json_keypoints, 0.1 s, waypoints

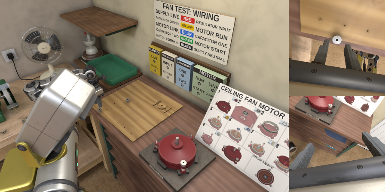R 269 -259 263, 66 46 -59, 74 -52 42, 110. L 186 493 72, 0 0 -100, 47 -88 0, 35. Base. Camera 267 -515 831, 15 78 -60, 97 -24 -7
{"right": {"points": [189.9, -315.1, 333.7, 220.5, -225.5, 235.4, 317.3, -293.1, 290.0]}, "left": {"points": [185.8, 493.7, 192.3, 198.9, 469.2, 72.4, 172.9, 517.6, 72.3]}, "base": [0.0, 0.0, 0.000]}

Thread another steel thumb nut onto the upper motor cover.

{"right": {"points": [189.6, -315.5, 333.7, 220.3, -225.9, 235.4, 317.0, -293.5, 290.0]}, "left": {"points": [185.8, 493.5, 186.3, 198.9, 469.2, 66.4, 173.0, 517.6, 66.3]}}
